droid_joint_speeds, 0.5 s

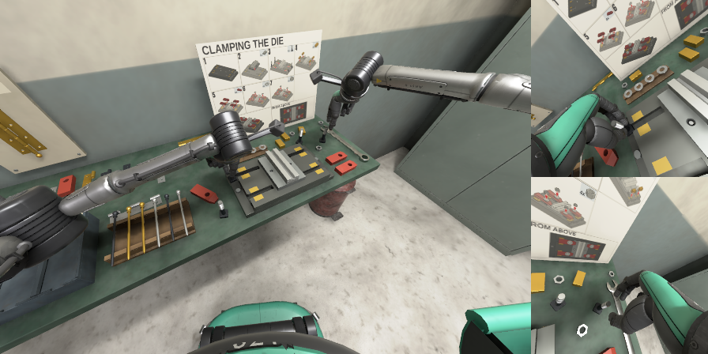R joints 109 47 -109 82 -114 60 -117, 660 -289 85, 0 0 -100, 95 -33 0, 30, tips 15 24 124, 23 69 125, 7 69 125, -10 40 66, -22 39 60. L joints 68 27 -69 114 29 -110 90, 483 54 56, 0 1 -100, -91 -40 -1, 2, tips 15 -39 124, 24 -55 125, 7 -56 125, -10 -43 56, -22 -42 51. Torso joints 231. Base. Camera 143 -8 427, 64 -7 -76, -9 -100 1

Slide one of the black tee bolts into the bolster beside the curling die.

[0.00, 0.00, 0.00, 0.00, 0.00, 0.00, 0.00, 0.69, 0.000, 0.000, 0.000, 0.000, 0.000, 0.000, 0.000, 0.000, 0.000, 0.000, 0.000, 0.000, 0.000, 0.000, 0.000, 0.00, 0.08, 0.01, 0.10, 0.03, 0.09, -0.13, 1.00, 0.000, 0.000, 0.000, 0.000, 0.000, 0.000, 0.000, 0.000, 0.000, 0.000, 0.000, 0.000, 0.000, 0.000, 0.000, 0.000, 0.000, 0.000, 0.000]
